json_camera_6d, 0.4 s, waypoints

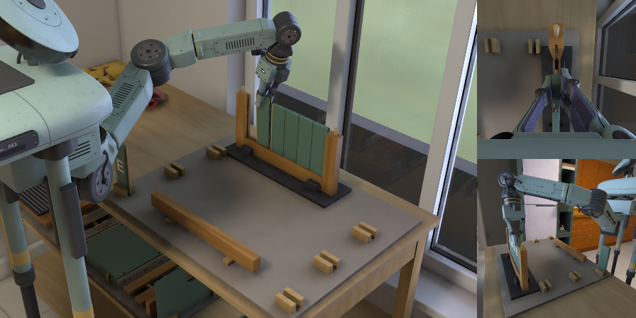R 68 -169 1866, -23 70 68, 72 -35 60, 11. Base. Camera 1036, 1 -85 -52
{"arm": {"position": [0.068, -0.169, 1.866], "rotation": [-0.656, -0.627, 0.420, 0.718, -0.348, 0.603], "gripper": 0.011}, "base": [0.000, 0.000, 0.000]}

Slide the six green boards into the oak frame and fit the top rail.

{"arm": {"position": [0.070, -0.159, 1.870], "rotation": [-0.656, -0.626, 0.421, 0.718, -0.348, 0.603], "gripper": 0.000}, "base": [0.000, 0.000, 0.000]}
